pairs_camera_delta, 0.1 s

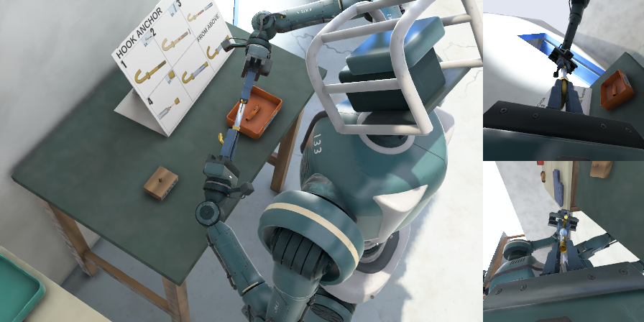R 9 -163 1297, -25 94 -25, -13 22 97, 14. L -22 -64 1271, 26 -93 25, 30 33 90, 9. Base. Camera 2043, 6 -52 -85

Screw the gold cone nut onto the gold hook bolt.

R: position x=+0 y=+0 z=+0 rotation rx=-7.2 ry=+26.8 rz=-6.8 grip=-14 | L: position x=+2 y=-1 z=-2 rotation rx=+7.2 ry=-24.5 rz=+6.6 grip=-9
